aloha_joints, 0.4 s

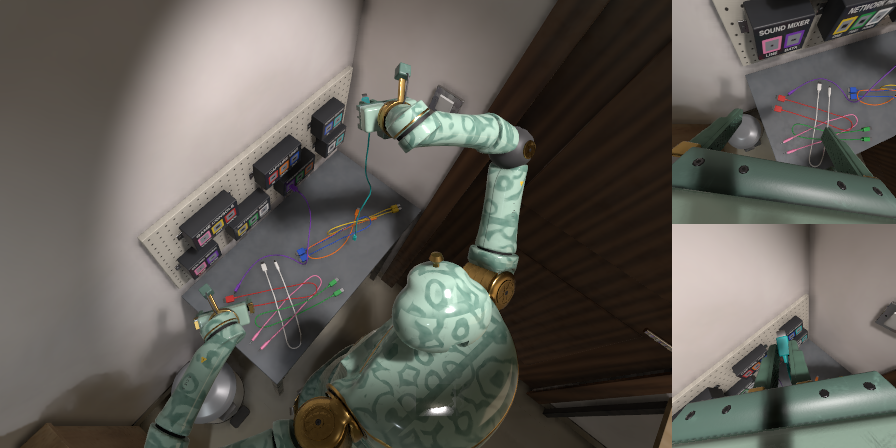R joints 143 35 -90 97 124 -129 120, 501 -217 1454, 75 -29 -59, -36 -93 0, 15. L joints 72 72 -69 136 90 -86 69, 424 255 1061, 47 -18 -87, -35 -94 0, 110. Torso joints 378. Base. Camera 103 288 2103, 29 -36 -89, -63 -77 11
[1.262, 1.265, -1.197, 2.374, 1.564, -1.497, 1.207, 1.00, 2.490, 0.616, -1.570, 1.698, 2.170, -2.250, 2.096, 0.13, 0.378, 0.000, 0.000, 0.000]

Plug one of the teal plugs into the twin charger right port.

[1.260, 1.264, -1.198, 2.374, 1.561, -1.496, 1.207, 1.00, 2.252, 0.744, -1.527, 1.666, 2.112, -2.158, 1.922, 0.00, 0.379, 0.000, 0.000, 0.000]
